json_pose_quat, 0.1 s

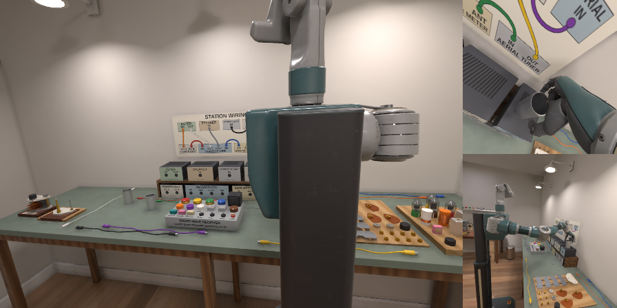R 763 18 269, 1 -2 -100, 100 2 1, 45, tips 14 6 122, 15 89 123, 6 44 74, -10 40 66, -22 39 60. Base. Camera -453 53 529, 95 22 -21, 21 -97 -6
{"arm": {"position": [0.763, 0.018, 0.269], "rotation": [0.009, 0.701, 0.713, -0.004], "gripper": 0.045, "thumb": [0.014, 0.006, 0.122], "index": [0.015, 0.089, 0.123], "middle": [0.006, 0.044, 0.074], "ring": [-0.010, 0.040, 0.066], "little": [-0.022, 0.039, 0.060]}, "base": [0.000, 0.000, 0.000]}

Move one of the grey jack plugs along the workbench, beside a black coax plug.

{"arm": {"position": [0.763, 0.018, 0.294], "ring": [-0.010, 0.040, 0.065]}}
